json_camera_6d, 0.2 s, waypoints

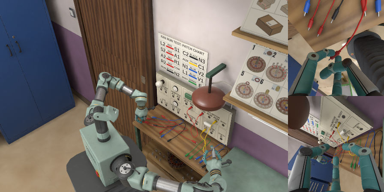R 402 325 1686, 5 -63 77, 7 77 63, 39, tips 0 -28 146, 24 14 146, -24 14 147. L -16 188 2092, 2 74 68, 72 46 -52, 17, tips 0 -28 100, 13 -4 144, -7 3 141. Base. Camera 1551, -7 -77 -63
{"right": {"position": [0.402, 0.325, 1.686], "rotation": [0.996, -0.029, -0.082, 0.075, 0.774, 0.629], "gripper": 0.039, "thumb": [0.000, -0.028, 0.146], "index": [0.024, 0.014, 0.146], "middle": [-0.024, 0.014, 0.147]}, "left": {"position": [-0.016, 0.188, 2.092], "rotation": [0.695, -0.494, 0.523, 0.719, 0.461, -0.521], "gripper": 0.017, "thumb": [0.000, -0.028, 0.100], "index": [0.013, -0.004, 0.144], "middle": [-0.007, 0.003, 0.141]}, "base": [0.000, 0.000, 0.000]}

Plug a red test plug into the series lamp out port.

{"right": {"position": [0.402, 0.325, 1.687], "rotation": [0.996, -0.027, -0.082, 0.074, 0.769, 0.635], "gripper": 0.040, "thumb": [0.000, -0.028, 0.146], "index": [0.024, 0.014, 0.146], "middle": [-0.024, 0.013, 0.146]}, "left": {"position": [-0.017, 0.189, 2.168], "rotation": [0.746, -0.462, 0.478, 0.665, 0.504, -0.551], "gripper": 0.002, "thumb": [0.000, -0.028, 0.100], "index": [0.000, -0.001, 0.137], "middle": [0.009, 0.002, 0.132]}, "base": [0.000, 0.000, 0.000]}
